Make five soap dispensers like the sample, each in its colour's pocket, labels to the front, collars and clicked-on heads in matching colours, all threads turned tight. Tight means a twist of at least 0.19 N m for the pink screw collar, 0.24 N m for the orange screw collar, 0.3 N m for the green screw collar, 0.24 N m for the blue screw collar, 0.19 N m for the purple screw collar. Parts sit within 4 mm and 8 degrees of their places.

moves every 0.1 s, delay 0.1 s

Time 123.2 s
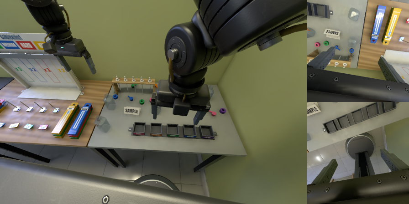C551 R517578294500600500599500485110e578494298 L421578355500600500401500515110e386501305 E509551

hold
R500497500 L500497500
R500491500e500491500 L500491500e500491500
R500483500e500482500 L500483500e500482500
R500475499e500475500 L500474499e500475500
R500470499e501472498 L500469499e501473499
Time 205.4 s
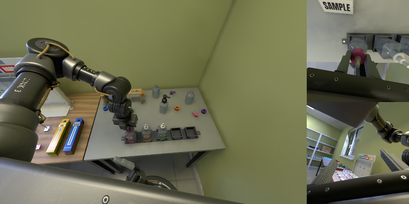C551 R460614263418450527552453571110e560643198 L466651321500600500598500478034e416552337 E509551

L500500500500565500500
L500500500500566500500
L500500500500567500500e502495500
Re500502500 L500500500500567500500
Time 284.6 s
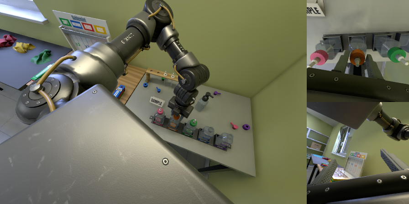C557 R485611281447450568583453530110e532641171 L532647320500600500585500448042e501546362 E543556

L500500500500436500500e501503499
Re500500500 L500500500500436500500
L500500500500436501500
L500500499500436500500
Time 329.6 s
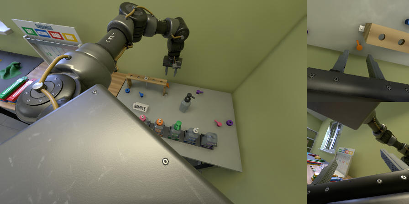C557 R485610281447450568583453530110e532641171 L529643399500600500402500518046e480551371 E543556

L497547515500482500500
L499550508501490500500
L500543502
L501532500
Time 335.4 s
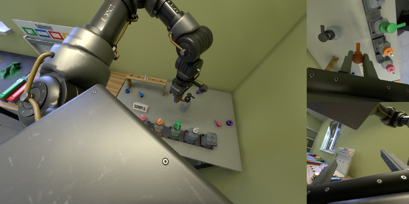C557 R485610281447450568583453529110e532641171 L532623333500600500428500431025e489520362 E543556

hold
L501497489500524500500e508493494
L502494478500548500500e515489489
L502492470500564500500e519487486
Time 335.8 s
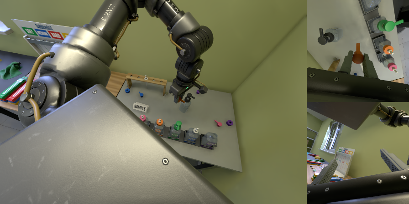C557 R485611281447450568583453530110e532641171 L532623331500600500417500444025e490519361 E543556

L501492471500561501500
L501494477500549501500
L500496485500534500500
L500499493499518500500
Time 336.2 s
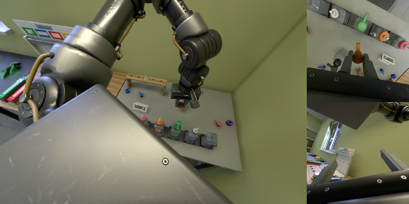C557 R485611281447450568583453529110e532641171 L532620321500600500401499514025e497515357 E543556

hold
hold
L500500500500500500500
hold
B495500505
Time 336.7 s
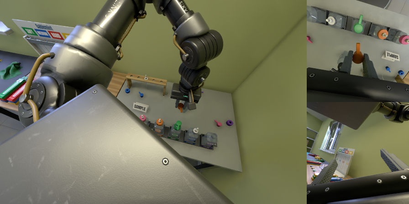C557 R485611281447450568583453530110e532641171 L532620320500600500403500524025e498515356 E543556

B483500519
L498499499 B469499534
B460499539
R494499496 B463499533
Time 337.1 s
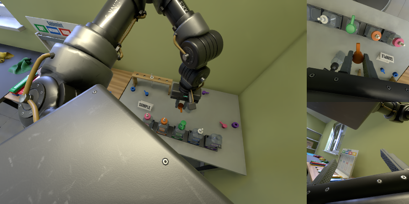C557 R485611281447450569583454530110e530641170 L532620320499600499403499524025e496515355 E543556

B476500519
L505501501
hold
R507501505
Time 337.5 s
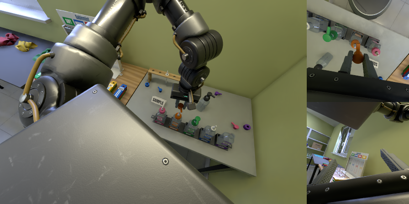C556 R486610282447450568583452529110e534641173 L533619321501600500403501524025e500515358 E543556

hold
hold
hold
hold
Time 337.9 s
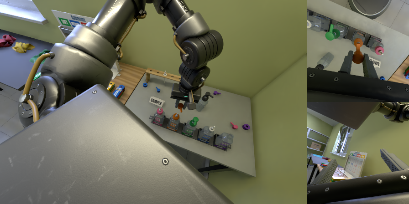C557 R485611281447450568583453530110e532641171 L533620320500600500403500524025e498515356 E543556

hold
hold
hold
hold
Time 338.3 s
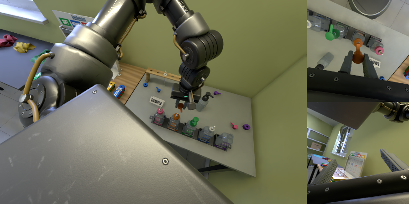C557 R485611281447450568583453530110e531641171 L532620320500600500403500524025e497515356 E543556

L499506499
L500512500
L500517501
L500515501
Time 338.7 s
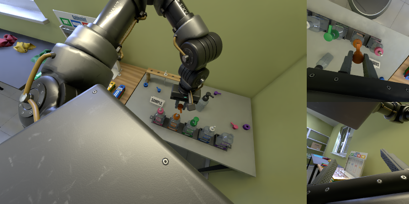C557 R485611281447450568583453529110e532641171 L532622320500600500403500524025e498516357 E543556

L499510500
L500504500
hold
hold
